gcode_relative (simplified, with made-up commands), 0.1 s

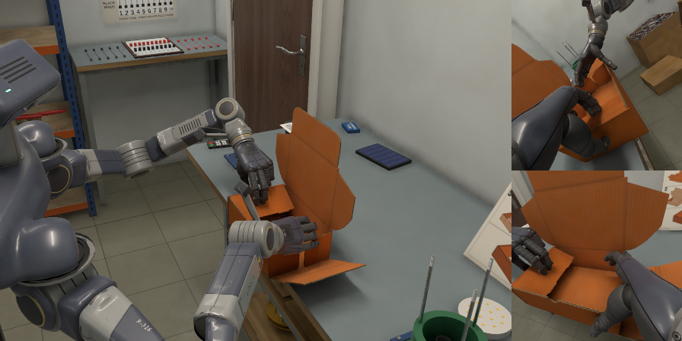R 523 -67 70, 3 70 -71, 100 1 4, 96, tips -5 -2 122, 21 130 107, 4 130 108, -12 130 105, -31 125 84. L 553 106 69, 1 -30 -96, -5 95 -30, 45, tips 15 -17 124, 23 -76 125, 6 -77 125, -10 -40 66, -21 -39 60. Base. Camera 117 -898 727, 36 81 -47, 91 -40 0

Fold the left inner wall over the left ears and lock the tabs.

T2 G91 G1 X0.6 Y-1.8 Z-1.1 A1.1 B-2.0 C-0.3 S38.2
T2 M100 (index) 0.0 -1.8 0.0
